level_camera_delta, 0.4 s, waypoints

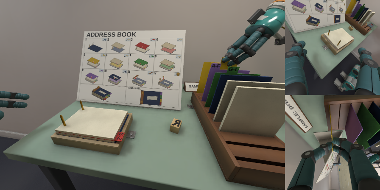R 286 59 377, -55 83 7, -17 -3 -99, 0, tips 0 -6 144, 12 6 145, -12 6 146. L -284 125 198, 79 43 44, 57 -26 -77, 126, tips 0 75 145, 12 -74 147, -12 -74 147. Base. Head 6 27. Camera 232, 0 45 89, 100 0 0

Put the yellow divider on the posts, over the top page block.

R481364484497500526501t500528480i500478488m500476486 L500500500 B500500500
